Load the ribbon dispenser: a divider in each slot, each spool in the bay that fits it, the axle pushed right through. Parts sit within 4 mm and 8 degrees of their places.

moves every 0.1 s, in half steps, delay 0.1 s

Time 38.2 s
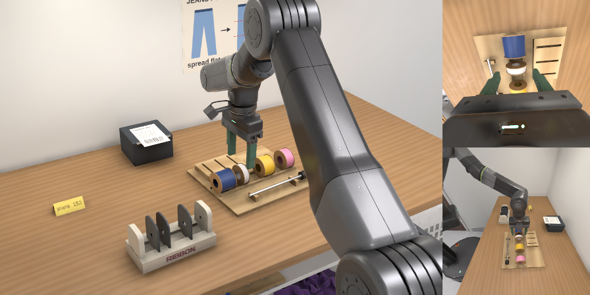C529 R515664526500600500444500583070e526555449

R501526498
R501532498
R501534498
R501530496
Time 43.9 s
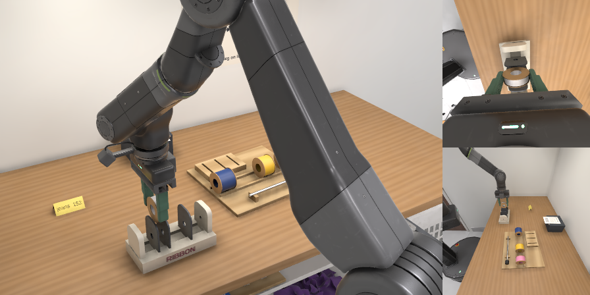C529 R470656460502600502446499584055e505530407

R503522500
R503516500
R501514498
R501512498
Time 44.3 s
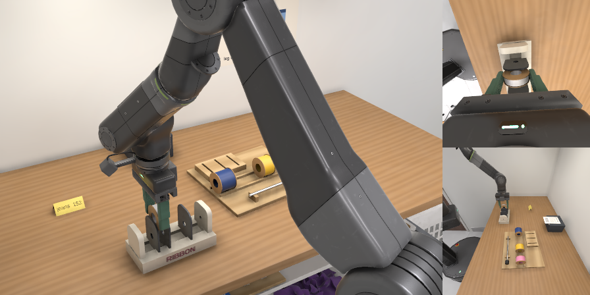C529 R470661461502600502446499584055e503533409

R501514498
R501518498
R500520497499500502500
R500522497498500503500
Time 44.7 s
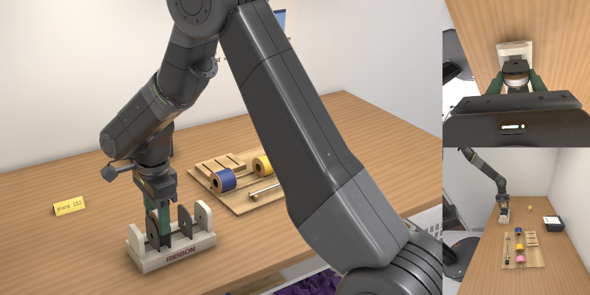C529 R470665461501600502446499584055e501535411

R501522498
R501520498
R501516498
R501510498
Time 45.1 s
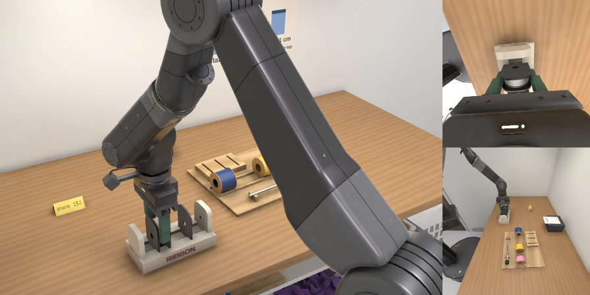C529 R470670461500600501446500584055e499538413

R501506498
hold
hold
hold
